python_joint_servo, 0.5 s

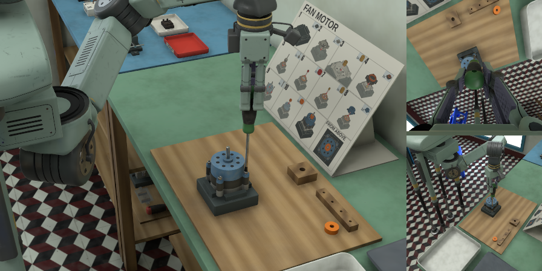R joints -56 112 57 108 57 111 -43, 601 -31 276, 0 0 -100, -37 -93 0, 31. Torso joints 601. Base. Camera 122 -944 864, 32 77 -55, 92 -38 0
arm.servo_j([-0.976, 1.958, 1.000, 1.877, 0.991, 1.937, -0.744])
arm.gripper.move(0.031)
torso.move(0.601)
base.move(0.000, 0.000, 0.000)

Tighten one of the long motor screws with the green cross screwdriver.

arm.servo_j([-0.965, 1.945, 0.995, 1.882, 0.990, 1.950, 0.426])
arm.gripper.move(0.022)
